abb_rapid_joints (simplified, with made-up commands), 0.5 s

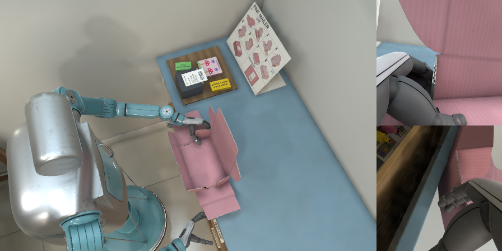R joints -20 38 -14 105 24 8 -66, 420 -288 16, 90 -25 -35, 31 94 14, 92, tips 15 -7 124, 21 100 125, 5 100 125. L joints 21 22 -30 71 104 -20 -24, 548 102 16, 20 -82 -53, -97 -8 -25, 52, tips 24 -16 124, 21 -85 125, 4 -80 126. Torso joints 390. Base. Camera 329 -442 1354, 11 43 -90, 94 -33 -4
T_ROB_R: MoveAbsJ [-19.8,37.9,-13.9,104.8,23.6,7.9,-66.3], v10, fine, tool0;
T_ROB_R: g_MoveTo 91.6;
T_ROB_R: Set_thumb [14.9,-6.6,124.5];
T_ROB_R: Set_index [20.8,100.0,125.2];
T_ROB_R: Set_middle [4.7,100.0,125.1];
T_ROB_L: MoveAbsJ [21.3,21.5,-30.0,71.1,103.6,-19.9,-23.5], v10, fine, tool0;
T_ROB_L: g_MoveTo 51.7;
T_ROB_L: Set_thumb [24.3,-15.7,124.0];
T_ROB_L: Set_index [20.8,-85.1,125.4];
T_ROB_L: Set_middle [3.8,-79.6,125.7];
Set_torso [390.0];
Set_base [0.0,0.0,0.0];

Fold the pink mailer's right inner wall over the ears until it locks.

T_ROB_R: MoveAbsJ [-20.3,42.4,-13.8,111.0,38.9,7.0,-47.1], v80, fine, tool0;
T_ROB_R: g_MoveTo 92.1;
T_ROB_R: Set_thumb [15.0,-6.5,124.8];
T_ROB_R: Set_index [21.6,100.5,125.6];
T_ROB_R: Set_middle [4.1,100.8,124.7];
T_ROB_L: MoveAbsJ [20.8,20.9,-29.7,70.8,103.6,-20.0,-25.2], v20, fine, tool0;
T_ROB_L: g_MoveTo 53.0;
T_ROB_L: Set_thumb [15.0,-12.2,124.3];
T_ROB_L: Set_index [20.9,-83.3,125.8];
T_ROB_L: Set_middle [3.8,-77.3,125.3];
